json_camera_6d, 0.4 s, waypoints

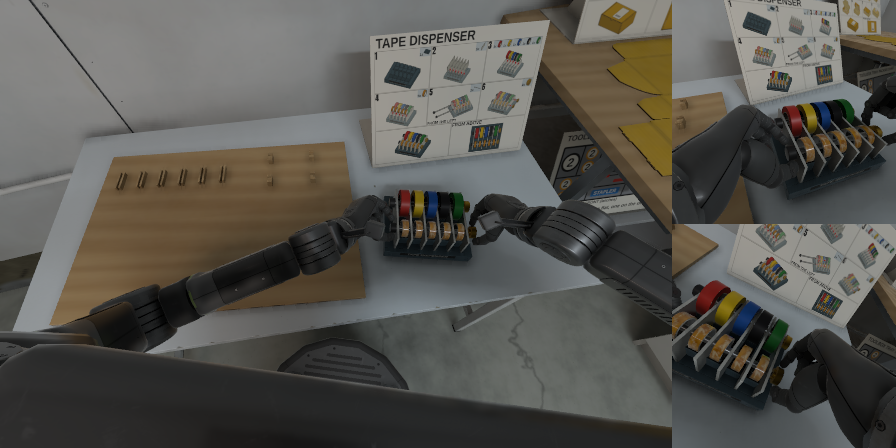R 297 14 632, -13 48 87, 9 -87 49, 18, tips 15 24 124, 15 70 126, 7 44 68, -10 42 59, -21 40 54. L 116 4 642, 68 33 65, -7 92 -39, 16, tips 15 -25 124, 15 -68 126, 7 -45 64, -10 -42 57, -22 -41 51. Base. Head 7 58. Camera 621, -1 -50 -87
{"right": {"position": [0.297, 0.014, 0.632], "rotation": [-0.988, -0.136, -0.067, 0.085, -0.865, 0.494], "gripper": 0.018, "thumb": [0.015, 0.024, 0.124], "index": [0.015, 0.070, 0.126], "middle": [0.007, 0.044, 0.068], "ring": [-0.010, 0.042, 0.059], "little": [-0.021, 0.040, 0.054]}, "left": {"position": [0.116, 0.004, 0.642], "rotation": [0.729, -0.221, -0.648, -0.068, 0.918, -0.391], "gripper": 0.016, "thumb": [0.015, -0.025, 0.124], "index": [0.015, -0.068, 0.126], "middle": [0.007, -0.045, 0.064], "ring": [-0.010, -0.042, 0.057], "little": [-0.022, -0.041, 0.051]}, "base": [0.000, 0.000, 0.000], "head": [0.125, 1.009]}

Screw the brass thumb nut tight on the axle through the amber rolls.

{"right": {"position": [0.295, 0.017, 0.630], "rotation": [-0.993, -0.077, -0.091, 0.072, -0.996, 0.058], "gripper": 0.018, "thumb": [0.015, 0.024, 0.124], "index": [0.015, 0.070, 0.126], "middle": [0.007, 0.045, 0.071], "ring": [-0.010, 0.041, 0.064], "little": [-0.021, 0.038, 0.058]}, "left": {"position": [0.116, 0.003, 0.643], "rotation": [0.759, -0.491, -0.427, -0.069, 0.593, -0.803], "gripper": 0.014, "thumb": [0.015, -0.026, 0.124], "index": [0.015, -0.068, 0.126], "middle": [0.007, -0.043, 0.074], "ring": [-0.010, -0.041, 0.062], "little": [-0.021, -0.040, 0.058]}, "base": [0.000, 0.000, 0.000], "head": [0.122, 1.008]}
